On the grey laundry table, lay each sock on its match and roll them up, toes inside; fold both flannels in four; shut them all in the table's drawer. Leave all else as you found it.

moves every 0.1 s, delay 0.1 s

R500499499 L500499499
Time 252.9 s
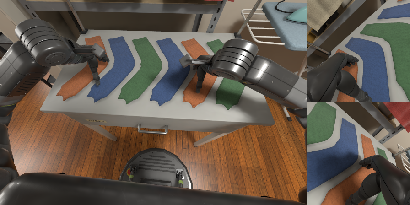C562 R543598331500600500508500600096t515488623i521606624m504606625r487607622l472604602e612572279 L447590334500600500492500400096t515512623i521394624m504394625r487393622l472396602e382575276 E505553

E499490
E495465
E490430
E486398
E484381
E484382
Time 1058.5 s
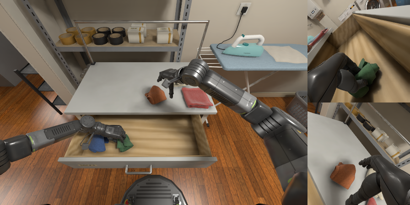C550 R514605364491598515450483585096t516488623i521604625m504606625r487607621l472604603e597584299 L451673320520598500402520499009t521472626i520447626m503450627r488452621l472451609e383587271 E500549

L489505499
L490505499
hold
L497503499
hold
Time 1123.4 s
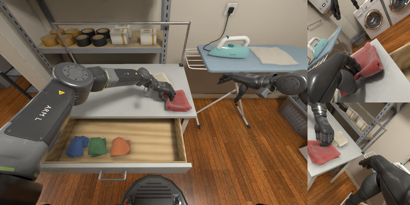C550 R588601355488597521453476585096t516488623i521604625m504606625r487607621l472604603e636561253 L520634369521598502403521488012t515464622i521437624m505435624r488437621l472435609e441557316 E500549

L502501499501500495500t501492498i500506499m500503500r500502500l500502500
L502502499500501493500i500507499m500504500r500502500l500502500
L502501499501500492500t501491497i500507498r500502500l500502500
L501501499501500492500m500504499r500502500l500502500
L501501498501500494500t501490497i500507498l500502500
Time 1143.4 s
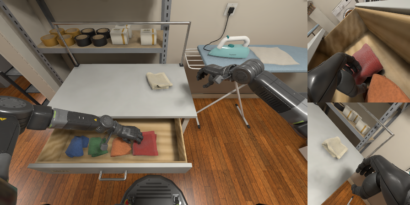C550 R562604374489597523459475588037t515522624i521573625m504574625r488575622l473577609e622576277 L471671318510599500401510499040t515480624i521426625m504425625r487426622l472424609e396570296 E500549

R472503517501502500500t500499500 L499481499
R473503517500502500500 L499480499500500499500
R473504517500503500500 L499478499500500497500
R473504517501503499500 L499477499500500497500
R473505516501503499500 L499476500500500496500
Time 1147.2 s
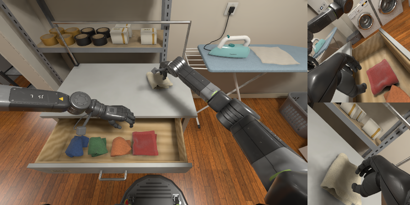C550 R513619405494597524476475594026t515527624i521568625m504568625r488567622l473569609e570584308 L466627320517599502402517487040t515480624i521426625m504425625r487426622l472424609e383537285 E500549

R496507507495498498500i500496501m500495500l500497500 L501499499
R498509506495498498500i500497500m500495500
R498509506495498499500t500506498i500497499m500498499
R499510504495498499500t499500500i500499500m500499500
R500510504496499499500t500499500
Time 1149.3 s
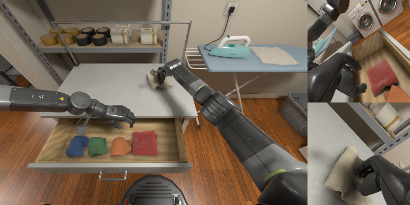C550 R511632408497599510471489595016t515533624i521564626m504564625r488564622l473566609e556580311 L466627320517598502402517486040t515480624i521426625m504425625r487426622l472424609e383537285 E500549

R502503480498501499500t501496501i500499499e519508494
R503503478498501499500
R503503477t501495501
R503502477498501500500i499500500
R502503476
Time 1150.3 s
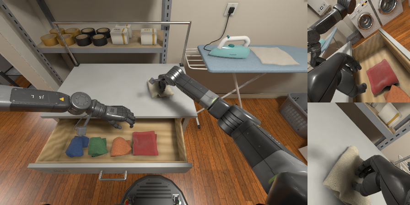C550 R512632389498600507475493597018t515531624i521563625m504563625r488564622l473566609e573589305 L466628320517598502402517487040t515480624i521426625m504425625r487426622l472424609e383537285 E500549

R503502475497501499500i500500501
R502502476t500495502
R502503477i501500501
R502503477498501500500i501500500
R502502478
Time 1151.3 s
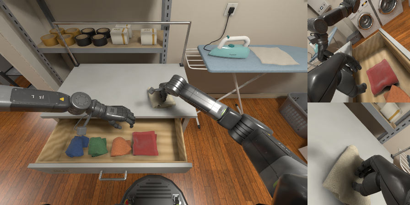C550 R513632370500600502477498597018t515530625i521562625m504563625r488564622l473566609e583594299 L466628320517599502402517487040t515480624i521426625m504425625r487426622l472424609e383537285 E500549

Ri500502500
Rt499497500
hold
Rm499500500
R502501497
R502494497
R502486498i499502501
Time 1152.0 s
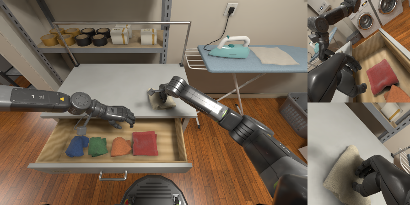C550 R513632369500600502477498597018t515530624i521563625m503563625r488564622l473566609e583595298 L466628320517599502402517487040t515480624i521426625m504425625r487426622l472424609e383537285 E500549

R501478499t500499501m501500500r500498500l500498500
R501475499t501506499i500498500m501499500r500494500l500494500
R501473499t501503500i501498500m501500500r500501500l499500500
R502475498r500502500l500502500
R506476498502498501500
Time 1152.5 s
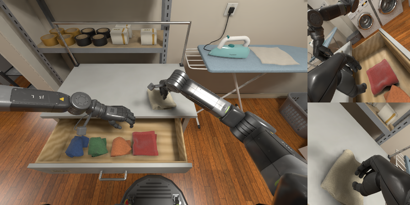C550 R513624368500600502477498597016t515532624i521563626m504563625r488561622l473563609e584592300 L466628320517599502402517487040t515480624i521426625m504425625r487426622l472424609e383537285 E500549

R512478496503497501500 L501498500
R521480495504496501500 L503495504
R528480493504495501500 L505491509500499500500
R536481492504495502500e537490485 L507488513500498500500
R541482490503495502500 L509486516500498499500
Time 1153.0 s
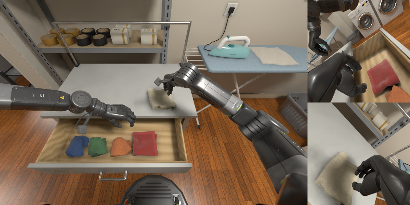C550 R520613367499600506473493596018t515531625i521563626m504563625r487563622l473565609e592589299 L467626322517598502402517486040t515480624i521426625m504425625r487426622l472424609e383537286 E500549

R544484489503496501500 L510485518500498499500
R544486489504496501500 L510485520501498499500
R542488490504495501500 L511486521501497499500
R539490491503495501500 L511488523500497498500
R537491491503496501500 L512491524500497498500
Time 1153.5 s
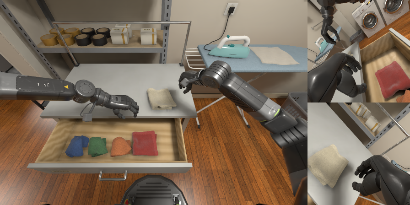C550 R540606363496599513466487593018t515531625i521563626m504563625r487563622l473565609e610584287 L471620331518598503403519483040t515480624i521426625m504425625r487426622l472424609e387534289 E500549

R536492491503496501500 L512495525
R535493491502496501500 L513497526501498500500
R535492491502496501500 L514498526501497500500
R533494491502497502500 L514499525500497500500
R533494491503497501500 L513500525500497500500
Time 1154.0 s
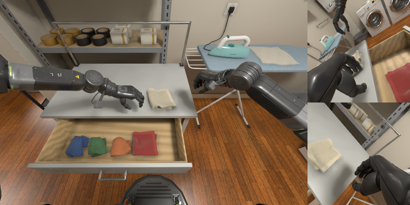C550 R557603359493598516459482590018t515531625i521563626m504563625r487563622l473565609e623578274 L477617344520598504404520479040t515480624i521426625m504425625r487426622l472424609e394535296 E500549

R531495491502497501500 L513499524
R529496492502497501500 L512499523501498500500
R527497493502497501500 L511499521
R525498493502497501500 L511499520500498500500
R522497493 L510499517500498500500
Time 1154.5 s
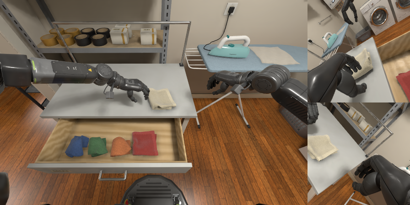C550 R572601356490598520455478587018t515531625i521563626m504563625r487563622l473565609e631571262 L483617356519598505405520475040t515480624i521426625m504425625r487426622l472424609e402537303 E500549

R519498494501498501500 L508499515
R511499496 L504499509
hold
hold
R498498499
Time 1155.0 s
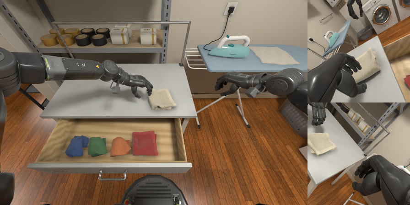C550 R579601354488597521453476585018t515531625i521563626m504563625r487563622l473565609e634566256 L486618362519598505406520474040t515480624i521426625m504425625r487426622l472424609e407539306 E500549

hold
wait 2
R498499499 L498499499
hold
hold
R498498499
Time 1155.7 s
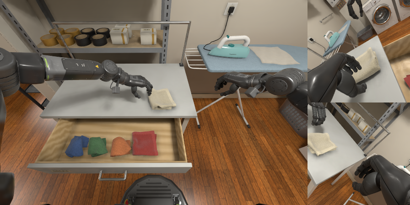C550 R579601354488597521453476585018t515531625i521563626m504563625r487563622l473565609e634566256 L486618362519598505406520474040t515480624i521426625m504425625r487426622l472424609e407539306 E500549

hold
hold
L502500503t500499500r500501500l500501500
L506501506t500493499i500503500m500501500
L510503509500501500500t500499500i499500500m499500500
L511504510500502500500t500494499i500503500m500502500
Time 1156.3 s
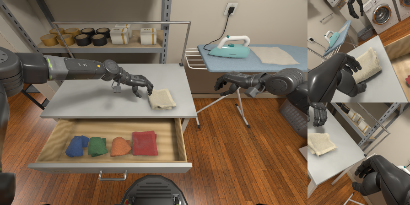C550 R579600354488597521453476585018t515531625i521563626m504563625r487563622l473565609e634566256 L487618364519598505406520474035t515477624i521427625m504426625r487426622l472424609e408539306 E500549

L511506511500503500500t500503501i500500501
L510507510
L509509509501503500500i500499500
L507510508
L505511505500502500500
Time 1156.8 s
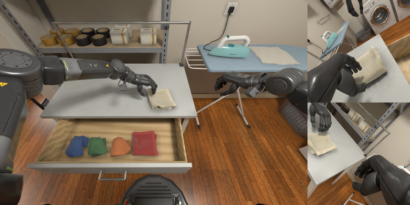C550 R579600354488597521453476585018t515531625i521563626m504563625r487563622l473565609e634566256 L493622369519598504404520478037t515479625i521427626m504427625r487427622l472425609e415545310 E500549

L502511503500502499500
L500513500
L499514499
L499514499
L499514499
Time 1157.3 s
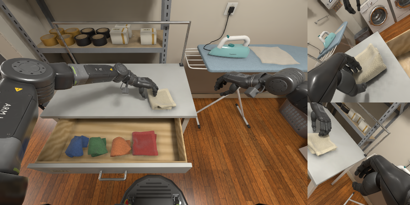C550 R579600354488597521453476585018t515531625i521563626m504563625r487563622l473565609e634566256 L494629370520598504404520480037t515479625i521427625m504427625r487427622l472425609e418551311 E500549

L499513499
L499510499
L499506499
hold
R499499499 Lr501500500
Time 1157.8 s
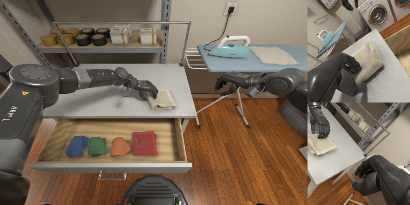C550 R579600354488597521453476585018t515531625i521563626m504563625r487563622l473565609e634566256 L494633370520598504404521480037t515479625i521427625m504427625r487427622l472425609e419555312 E500549

Lm499499501
hold
L500501499500500499500t500494500i500505500m500504501r500505500l500506500
L500501499501500497500m500505500
L500501499501500495500t500495500i500505500m500505500r500506500l500506500
L499501499501500495500t500495500i500505500m500505500r500506500l500505500
L500501500501500494500t500495500i500505500m500505500r500506500l500505500
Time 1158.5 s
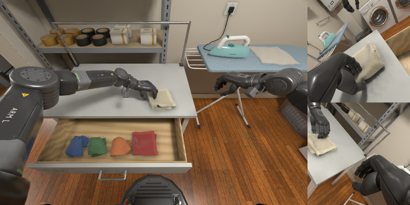C550 R579601354488597521453476585018t515531625i521563626m504563625r487563622l473565609e634566256 L494633370524597505405525480027t515474625i521431625m504431625r488431622l472431609e418557311 E500549

L501501500501500494500t500495500i500506500m500505500r500506500l500505500
L501501499501500493500t500495500i500506500m500505500r500506499l500504500
L501501499501500492500t500495500i500506500m500505500r500507499l500504500
L500502500502500490500t500495500i500506500m500505500r500506500l500504500
L500503499502500489500t500494500i500507500m500505500r500505500l500504500
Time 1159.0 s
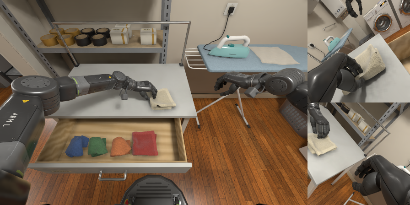C550 R579601354488597521453476585018t515531625i521563626m504563625r487563622l473565609e634566256 L496633371534594507408535481013t515467625i521439626m504439625r488439622l472438609e416563309 E500549

L499502499502499490500t500494499i500508499m500505500r500506500l500504500
L499502499501499494500t500493499i500509499m500506500r500506499l501504500
Lt500497499i500509498m500506499r500507499l501505500
Li499505498m500507499r500507499l500504500
Lm500507499r500507499l500504500
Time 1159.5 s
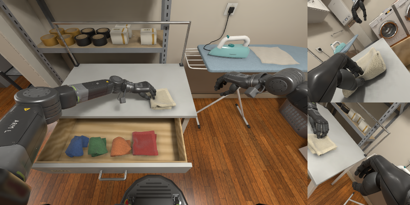C550 R579600354488597521453476585018t515531625i521563626m504563625r487563622l473565609e634566256 L497633371546588510414547482006t514466626i522445627m504444626r487446622l473445609e414571307 E500549

Lt501494499i499504499m500502499l500505500
Lt502488497i500508498m501503498
Lt502481494i499511496m501505497r501504498
Lt503477492i499513495m501507497r502505498
L499502499
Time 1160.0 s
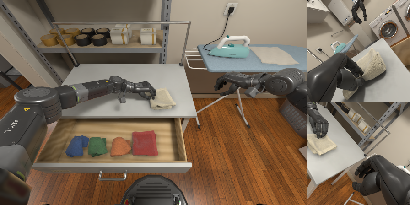C550 R579601354488597521453476585018t515531625i521563626m504563625r487563622l473565609e634566256 L497633371546588510414547482004t514465625i521447626m504446626r487450622l472451609e414571307 E500549

L498499499r501504498
L498496499
L497492499
L497489499
L497486499
L498485499
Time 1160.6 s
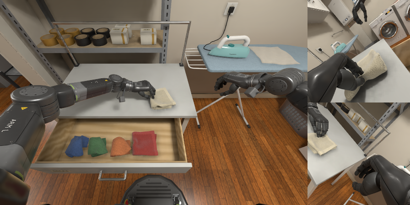C550 R579601354488597521453476585018t515531625i521563626m504563625r487563622l473565609e634566256 L496631371546588510413547482003t515465625i522447626m504447626r488453621l472451609e412569306 E500549

L498484500500501500500
L499483499
L499483498
L499482498500501501500
L499483498500502501500
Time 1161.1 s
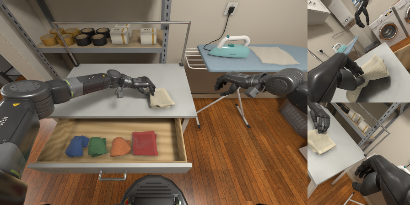C550 R579601354488597521453476585018t515531625i521563626m504563625r487563622l473565609e634566256 L496623371546588509413547482003t515464625i522447626m504447626r488454621l472451609e410564307 E500549

L500482498
L500484497500502500500
L499484497
L499486496500502501500
L499486496
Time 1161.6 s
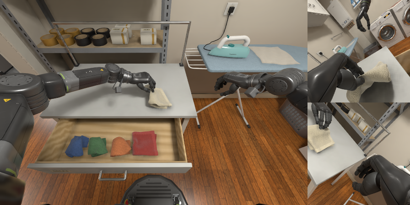C550 R579601354488597521453476585018t515531625i521563626m504563625r487563622l473565609e634566256 L496616370545589508412546485002t515464625i522447626m504447626r488454621l472451609e409558307 E500549

L500488497
L500489497500501500500
hold
hold
hold
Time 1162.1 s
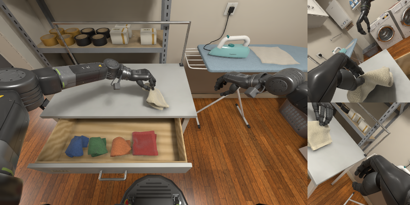C550 R579601354488597521453476585018t515531625i521563626m504563625r487563622l473565609e634566256 L496611369544589507412545486002t515464625i522447626m504447626r488454620l472451609e408555307 E500549

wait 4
L497502499
L495505499
L492508500
L491510500
L490511500
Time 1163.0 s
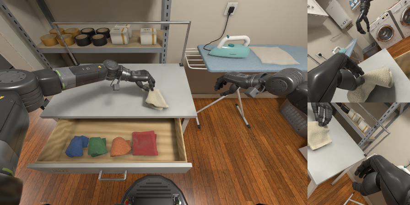C550 R579601354488597521453476585018t515531625i521563626m504563625r487563622l473565609e634566256 L495613369544589507412545486002t515464625i522447626m504447626r488454620l472451609e408556307 E500549

L490513499
L491514499
L491515499
L493515500500500501500
L493516500499500503500
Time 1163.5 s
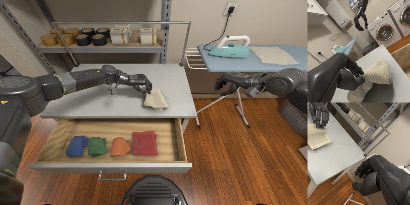C550 R579601354488597521453476585018t515531625i521563626m504563625r487563622l473565609e634566256 L491620369544589507412545486002t515464625i522447626m504447626r488454620l472451609e407561306 E500549

L495516500499500504500
L495516499499500504500
L496515499500500503500
L497513499500500503500
L498511500500500503500
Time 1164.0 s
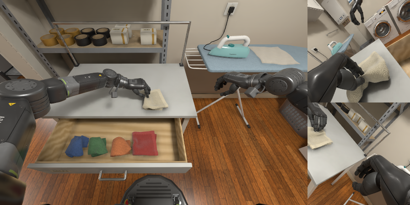C550 R579601354488597521453476585018t515531625i521563626m504563625r487563622l473565609e634566256 L488628369540592506409540486002t515464625i522447626m504447626r488454620l472451609e409563306 E500549

L498509500500500503500
L499506499
L499503499
hold
hold
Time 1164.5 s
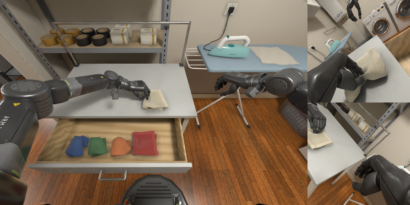C550 R579601354488597521453476585018t515531625i521563626m504563625r487563622l473565609e634566256 L488632370537593506408537486002t515464625i522447626m504447626r488454620l472451609e411564307 E500549

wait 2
L500499499500500501500t502482494i498510497m500503498r500497501l499498501
L500497499499500503500t501497498i499495500m499491500r499487502l497488503
L500496500t500517500i500480501m500480501r498472503l497474502
L500496499500500502500t500525499i500474499m500477500r499470501l501469499
L499496499500500501500t500524500i500474498r501480499
L499495499500500501500t500512499i500486498m500487499r501490499
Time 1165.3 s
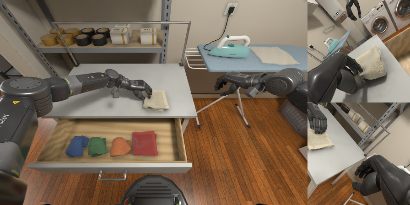C550 R579601354488597521453476585018t515531625i521563626m504563625r487563622l473565609e634566256 L488631370534594505407534485033t515478625i521430627m504429626r486429623l469426611e411562307 E500549

Lr501494499l501495499
L500497499i499500500m500496500
Li500501500m500499500
L499499499500500501500r500499500
L499500499
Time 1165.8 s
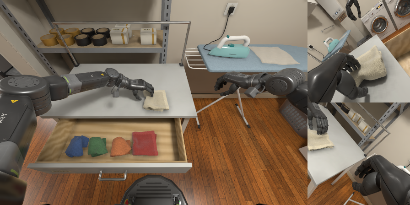C550 R579601354488597521453476585018t515531625i521563626m504563625r487563622l473565609e634566256 L488630370533594505407533485058t515490624i521417625m504417625r488417621l472414609e411561308 E500549

L500500499500500502500
hold
hold
L499500500500500501500
hold
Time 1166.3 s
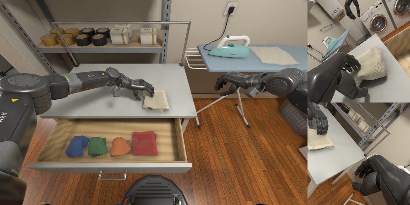C550 R579601354488597521453476585018t515531625i521563626m504563625r487563622l473565609e634566256 L488630370531595505406531485058t515490624i521417625m504417625r488416622l472414609e412560308 E500549

L500499499500500502500
L500499499
hold
L500500499500500501500
L501500499
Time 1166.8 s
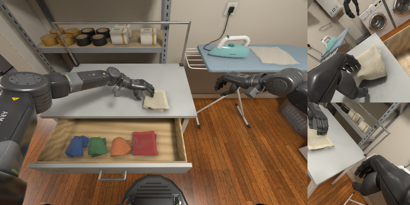C550 R579601354488597521453476585018t515531625i521563626m504563625r487563622l473565609e634566256 L488630370529596505405529485058t515490624i521417625m504417625r488416622l472414609e412559308 E500549

L502499499500500502500
hold
hold
hold
L500500499499501501500i500499501r500499500
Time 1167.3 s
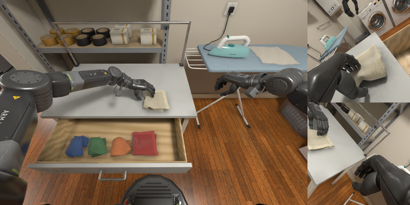C550 R579601354488597521453476585018t515531625i521563626m504563625r487563622l473565609e634566256 L489631370526596504405527485058t515490624i521417625m504417625r488416622l472414609e413558309 E500549

L500501499499502503500
L501503499499503505500
L501504499500504506500
L502504499500504506500
L500503499500504506500i500501499
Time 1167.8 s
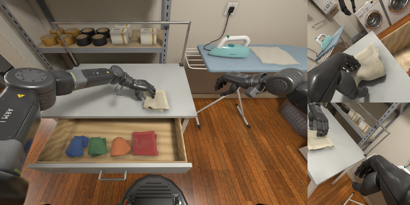C550 R579601354488597521453476585018t515531625i521563626m504563625r487563622l473565609e634566256 L489632370521598502403522488059t515490624i521416626m504416625r488416622l472414609e417557310 E500549

L500504498499503506500
L500504499499503505500
hold
Lr499501500
hold
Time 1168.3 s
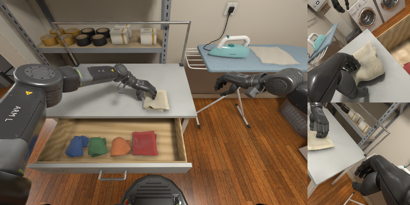C550 R579601354488597521453476585018t515531625i521563626m504563625r487563622l473565609e634566256 L489633370514599501401514493058t515490624i521417625m504417625r488415621l472414609e421556312 E500549

hold
Lt500499500i500501500l500501500
Lt500494500i500506500m500505500r500505500l500505500
L500501498500500500500
L501501498500500499500t500495500m500505500r500505500l500505500
L501501499500500498500t500496500i500505500m500505500r500505500l500505500
L501502499500500498500t500496500m500505500r500505500l500505500
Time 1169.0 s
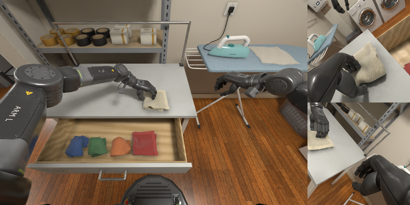C550 R579601354488597521453476585018t515531625i521563626m504563625r487563622l473565609e634566256 L490633370515599501401515493048t515484624i521421625m504421625r487420621l472420609e421556312 E500549

L501502499500500498500i500504500m500505500r500505500l500505500
L501501499500500498500t500497500i500504500m500505500r500505500l501505500
L501501499500500498500t500497500i500504500m500505500r500505500l501505500
L502501499500500497500t500497500i500504500m500505500r500505500l500505500
L502502499500500497500t500496500i500504500m500505500r500505500l500505500
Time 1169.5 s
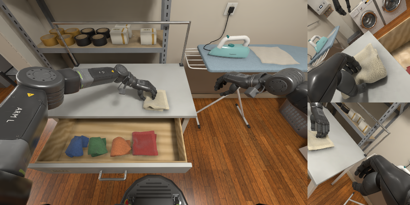C550 R579601354488597521453476585018t515531625i521563626m504563625r487563622l473565609e634566256 L492633370519598501402519494037t515479624i521427625m504428625r488427622l473429609e421558312 E500549

L501502499500500496500m500505500r500505500l500505500
L501501499500499496500t500496500i500503500m500505500r500505500l500505500
L501502499500499495500t500496500i500503500m500505500r500505500l500505500
L501501499500500495500t500496500i500503501m500505500r500505500l500505500
L501502499500500493500t500496500i500503501m500505500r500506500l500505500
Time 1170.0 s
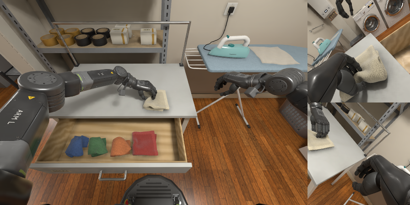C550 R579601354488597521453476585018t515531625i521563626m504563625r487563622l473565609e634566256 L493633370526597502404526493026t515475624i520433625m504435625r488433622l472437609e421561311 E500549

L501502499501500493500t500495500i501503500m500505500r500506500l500505500
L501502499501500493500t500495500i501505500m500506500r500506500l500505500
L501502499500500494500t500494500i500505500m500506500r500506499l500506500
Lt500493499i500505500m500506499r500507499l500506500
Lt500497499i500506500m500507499r500507499l500506500
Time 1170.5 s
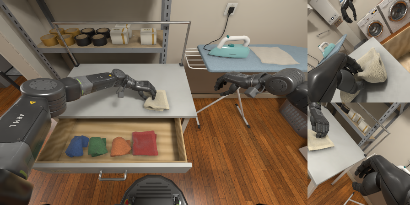C550 R579601354488597521453476585018t515531625i521563626m504563625r487563622l473565609e634566256 L495633370536593502407536494018t515473625i521439626m504440626r487440622l472445609e419566310 E500549

Li500506500m500502499l501505500
Li500507499r500507499
Li500508499
Lt500493499i500505499m501502500r501502499l500497500
Lt500486497i499508497m501504499r501504499
